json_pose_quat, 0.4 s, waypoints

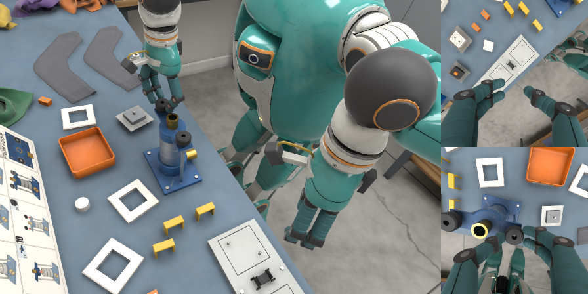R 388 46 175, 0 0 -100, 32 -95 0, 28, tips 0 -23 146, 12 22 146, -12 22 146. L 314 425 243, 0 0 -100, -72 -70 0, 30, tips 0 24 145, 12 -24 147, -12 -24 147. Base. Camera 560 542 629, -38 -55 -75, -88 45 12
{"right": {"position": [0.388, 0.046, 0.175], "rotation": [0.000, -0.987, -0.163, 0.000], "gripper": 0.028, "thumb": [0.000, -0.023, 0.146], "index": [0.012, 0.022, 0.146], "middle": [-0.012, 0.022, 0.146]}, "left": {"position": [0.314, 0.425, 0.243], "rotation": [0.002, 0.922, -0.388, 0.000], "gripper": 0.030, "thumb": [0.000, 0.024, 0.145], "index": [0.012, -0.024, 0.147], "middle": [-0.012, -0.024, 0.147]}, "base": [0.000, 0.000, 0.000]}

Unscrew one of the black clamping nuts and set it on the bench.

{"right": {"position": [0.389, 0.046, 0.174], "rotation": [0.000, -0.994, -0.111, 0.000], "gripper": 0.008, "thumb": [0.000, 0.002, 0.136], "index": [0.012, 0.006, 0.141], "middle": [-0.012, 0.005, 0.141]}, "left": {"gripper": 0.031, "thumb": [0.000, 0.025, 0.145], "index": [0.012, -0.024, 0.146], "middle": [-0.012, -0.024, 0.146]}}
